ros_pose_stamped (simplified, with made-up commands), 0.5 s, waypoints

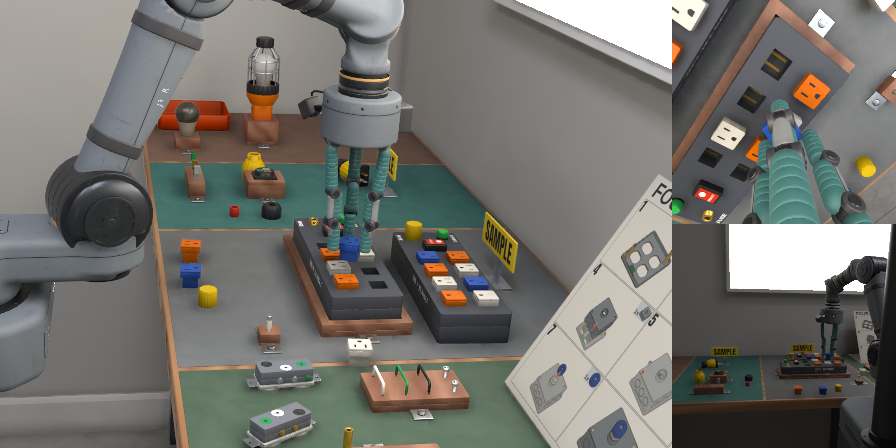R 542 97 923, -1 1 -100, -19 -98 -1, 33. Base. Camera 229 -1182 1425, 21 91 -34, 98 -20 7
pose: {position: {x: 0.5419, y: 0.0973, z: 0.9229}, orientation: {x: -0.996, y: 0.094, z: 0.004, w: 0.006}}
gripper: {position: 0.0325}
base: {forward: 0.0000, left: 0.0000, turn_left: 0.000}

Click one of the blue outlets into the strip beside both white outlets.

pose: {position: {x: 0.5598, y: 0.1030, z: 0.9230}, orientation: {x: -0.959, y: 0.283, z: 0.003, w: 0.006}}
gripper: {position: 0.0209}
base: {forward: 0.0000, left: -0.0002, turn_left: 0.000}
